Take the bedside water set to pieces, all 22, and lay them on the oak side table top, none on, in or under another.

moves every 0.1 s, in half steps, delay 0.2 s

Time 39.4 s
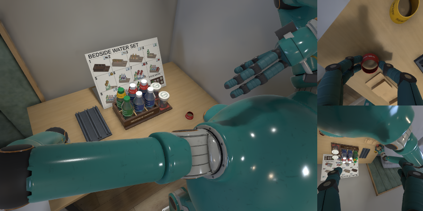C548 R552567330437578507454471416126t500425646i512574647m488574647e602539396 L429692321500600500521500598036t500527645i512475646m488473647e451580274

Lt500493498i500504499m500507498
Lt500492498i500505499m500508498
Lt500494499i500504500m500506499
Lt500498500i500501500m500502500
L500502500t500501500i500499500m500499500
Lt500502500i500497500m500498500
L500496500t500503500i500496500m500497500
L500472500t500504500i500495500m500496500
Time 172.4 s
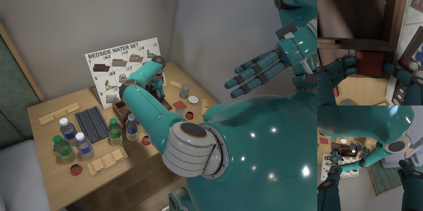C548 R552567329437578507454471416126t500425646i512574647m488574647e602539396 L510693434500600500445500583055t500537634i512464635m488465635e485621366

hold
hold
hold
hold
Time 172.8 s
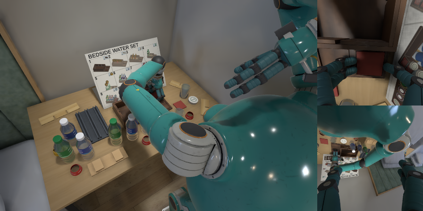C548 R552567330437578507454471416126t500425646i512574647m488574647e602539396 L510693434500600499445501583056t500537635i512464635m488465635e485621366

hold
L500502500
Lt500496495i500505495m500505495
L500504500t500497499i500502500m500502500
Lt500496500i500502501m500502501
Lt500497501i500501501m500501501
Lt500497499i500502499m500502499
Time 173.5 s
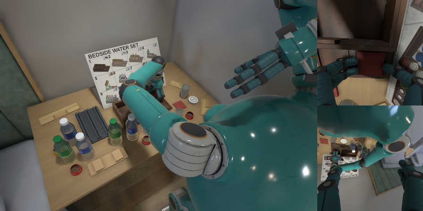C548 R552567330437578507454471416126t500425646i512574647m488574647e602539396 L510694434500600500445500583050t500534632i512467633m488467633e485621366

hold
hold
Li500502499
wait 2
L500484500
L503468500
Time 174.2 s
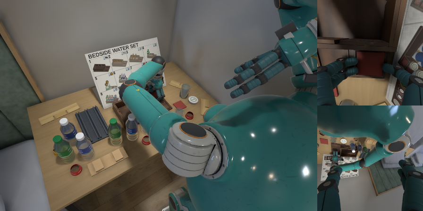C548 R552567330437578507454471416126t500425646i512574647m488574647e602539396 L510694434500600500445500583050t500534633i512467633m488467633e485621366

L516462504
L534476510
L564490519
L583504526
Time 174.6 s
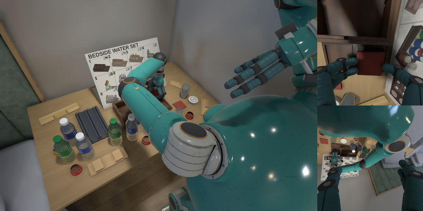C548 R552567329437578507454471416126t500425646i512574647m488574647e602539396 L512688435500600500445500583050t500534633i512467633m488467633e484618366

L584518524
L570526522
L549532516
L527534509
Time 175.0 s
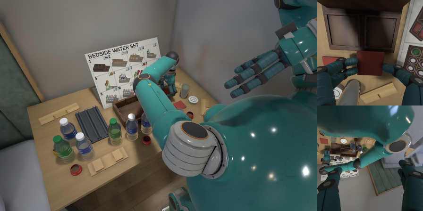C548 R552567330437578507454471416126t500425646i512574647m488574647e602539396 L529690440500600499445500583050t500534633i512467633m488467633e497618372

L511530502
L503524500
L500514500
hold
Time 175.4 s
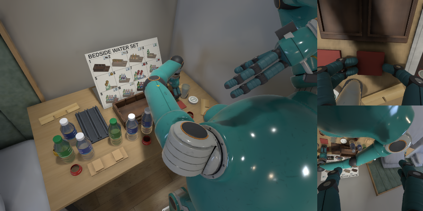C548 R552567330437578507454471416126t500425646i512574647m488574647e602539396 L534696442500600499445500583050t500534633i512467633m488467633e506621374

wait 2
Lt500498500i500501500m500502500
L500504500t500500501i500501500m500501500
Lt500501501i500498502m500499502
L500502500t500503504i500497504m500497504
L499488499
L499470499
